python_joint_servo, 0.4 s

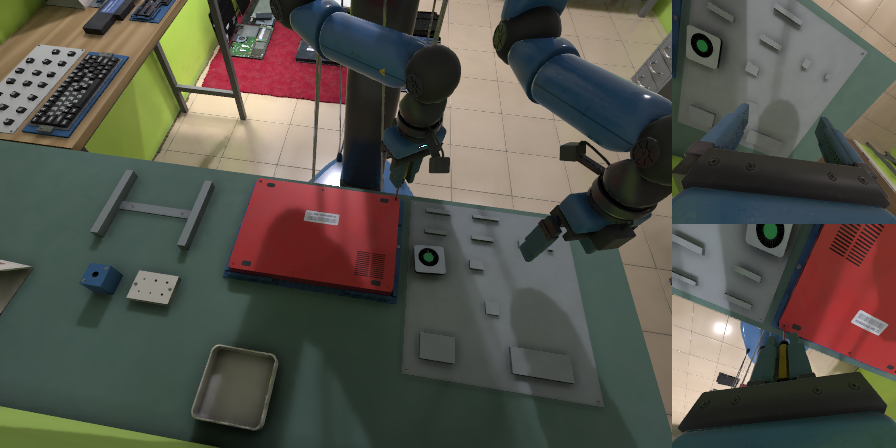R joints -48 8 94 -1 -102 -167, 349 85 100, 0 -1 -100, 58 -82 1, 18. L joints 17 11 97 0 -108 0, 479 339 136, 0 0 -100, -30 95 0, 94. Torso joints 787. Base. Camera 794 19 633, -51 -7 -86, -16 99 2
right.servo_j([-0.846, 0.140, 1.641, -0.010, -1.785, -2.911])
right.gripper.move(0.018)
left.servo_j([0.300, 0.187, 1.692, 0.001, -1.878, 0.003])
left.gripper.move(0.094)
torso.move(0.787)
base.move(0.000, 0.000, 0.000)

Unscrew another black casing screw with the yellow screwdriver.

right.servo_j([-0.841, 0.137, 1.654, -0.001, -1.793, -2.807])
right.gripper.move(0.000)
left.servo_j([0.300, 0.187, 1.693, 0.001, -1.878, 0.004])
